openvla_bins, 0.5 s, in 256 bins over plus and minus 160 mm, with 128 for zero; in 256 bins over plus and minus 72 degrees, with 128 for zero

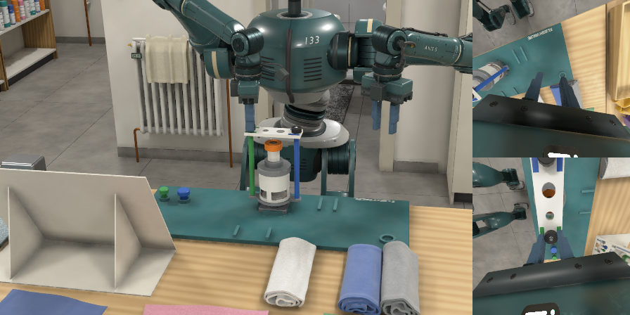R 35 -83 1792, 4 92 39, -6 40 -92, 24. L 351 -73 1702, 4 91 40, 72 26 -65, 34. Base. Camera 886, -4 -92 -40

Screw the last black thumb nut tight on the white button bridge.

128 128 128 128 128 128 80 128 128 128 128 128 128 78 128 128 128
